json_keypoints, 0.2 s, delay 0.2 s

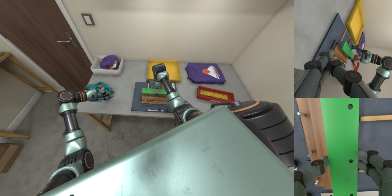R 529 -306 884, 1 0 -100, 88 -48 1, 46, tips 0 -31 145, 12 31 146, -12 31 146. L 573 36 1008, 18 -85 -50, 10 -49 87, 0, tips 0 -26 139, 12 -25 157, -12 -20 155. Base. Camera 117 -30 1554, 48 -23 -85, -42 -91 0
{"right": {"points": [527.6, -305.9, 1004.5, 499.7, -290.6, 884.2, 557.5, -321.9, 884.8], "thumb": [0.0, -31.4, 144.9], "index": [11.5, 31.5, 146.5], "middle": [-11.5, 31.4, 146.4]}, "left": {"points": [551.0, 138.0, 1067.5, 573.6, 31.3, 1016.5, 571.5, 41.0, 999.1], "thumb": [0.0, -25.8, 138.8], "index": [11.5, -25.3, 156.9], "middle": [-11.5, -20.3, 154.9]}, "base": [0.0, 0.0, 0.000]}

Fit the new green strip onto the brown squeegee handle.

{"right": {"points": [515.6, -299.1, 1004.3, 492.7, -286.9, 884.4, 537.8, -311.3, 884.3], "thumb": [0.0, -4.5, 136.0], "index": [11.5, 9.7, 140.6], "middle": [-11.5, 9.7, 140.5]}, "left": {"thumb": [0.0, -34.1, 131.7], "index": [11.5, -19.1, 154.8], "middle": [-11.5, -14.4, 154.9]}, "base": [0.0, -0.2, 0.000]}
